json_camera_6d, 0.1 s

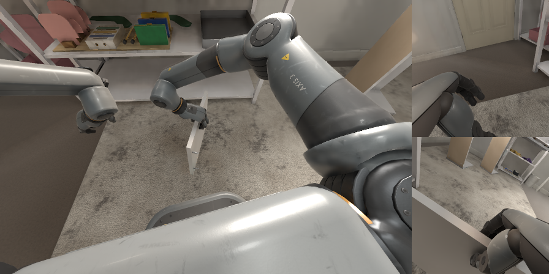R -35 -72 669, 2 39 92, 100 8 -6, 12, tips 17 33 123, 25 62 125, 6 61 125, -14 59 121. L -414 -61 581, -9 14 99, 98 -17 11, 60, tips 17 -8 124, 27 -85 125, 6 -85 125, -16 -85 121. Base. Head -14 57. Camera 858, 0 -54 -84
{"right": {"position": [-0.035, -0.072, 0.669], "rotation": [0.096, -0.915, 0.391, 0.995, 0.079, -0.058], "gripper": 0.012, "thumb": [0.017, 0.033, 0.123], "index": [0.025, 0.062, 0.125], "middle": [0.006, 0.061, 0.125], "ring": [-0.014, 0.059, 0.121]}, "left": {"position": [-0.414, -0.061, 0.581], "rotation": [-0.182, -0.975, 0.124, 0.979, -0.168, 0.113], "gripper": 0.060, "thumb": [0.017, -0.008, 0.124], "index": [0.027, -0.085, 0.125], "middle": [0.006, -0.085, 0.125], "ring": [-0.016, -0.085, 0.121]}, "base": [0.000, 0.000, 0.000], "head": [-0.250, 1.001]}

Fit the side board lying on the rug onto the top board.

{"right": {"position": [-0.035, -0.074, 0.665], "rotation": [0.096, -0.916, 0.389, 0.995, 0.079, -0.058], "gripper": 0.000, "thumb": [0.022, 0.068, 0.107], "index": [0.023, 0.042, 0.117], "middle": [0.006, 0.051, 0.120], "ring": [-0.013, 0.053, 0.119]}, "left": {"position": [-0.414, -0.061, 0.580], "rotation": [-0.182, -0.976, 0.123, 0.979, -0.168, 0.113], "gripper": 0.060, "thumb": [0.017, -0.008, 0.124], "index": [0.027, -0.084, 0.125], "middle": [0.006, -0.085, 0.125], "ring": [-0.016, -0.085, 0.121]}, "base": [0.000, 0.000, 0.000], "head": [-0.252, 1.001]}
